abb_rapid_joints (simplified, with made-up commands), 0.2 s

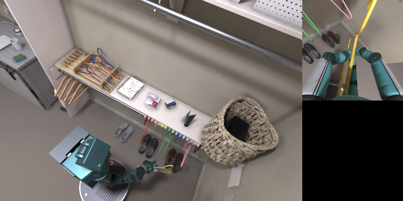R joints -34 -2 140 43 -85 94, 368 293 891, 60 47 -65, 53 -84 -12, 3, tips 0 -5 150, 9 5 155, -11 6 154. Torso joints 567. Base. Camera 318 -75 2320, -21 51 -83, 82 55 14
MoveAbsJ [-33.8,-1.6,140.1,43.0,-85.3,94.1], v10, fine, tool0;
g_MoveTo 2.6;
Set_thumb [0.0,-5.2,150.4];
Set_index [9.4,5.4,155.0];
Set_middle [-11.0,6.4,154.4];
Set_torso [567.0];
Set_base [0.0,0.0,0.0];

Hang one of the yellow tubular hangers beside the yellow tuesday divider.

MoveAbsJ [-33.9,-1.6,140.2,42.9,-85.3,94.1], v60, fine, tool0;
g_MoveTo 0.4;
Set_thumb [0.0,-4.2,150.2];
Set_index [8.7,4.9,154.3];
Set_middle [-11.4,6.3,153.8];
Set_base [10.7,0.0,0.1];
